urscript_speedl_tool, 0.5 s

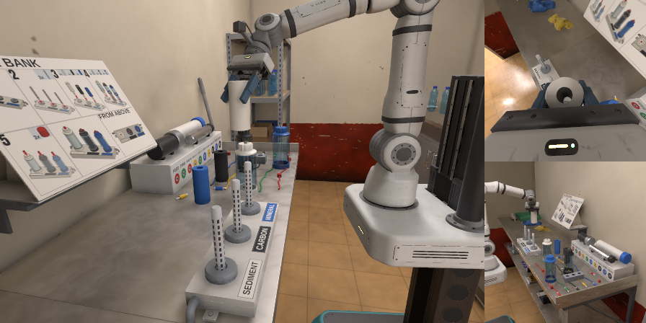R -21 56 708, -44 73 -52, -77 0 64, 53. Base. Camera 413, -1 30 95, 100 3 0

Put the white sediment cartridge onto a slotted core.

speedl(in_tool([0.117, -0.122, 0.171, 0.25, -0.01, -0.25]), a=5)
rq_move(156)
set_base([0.000, 0.000, 0.000])
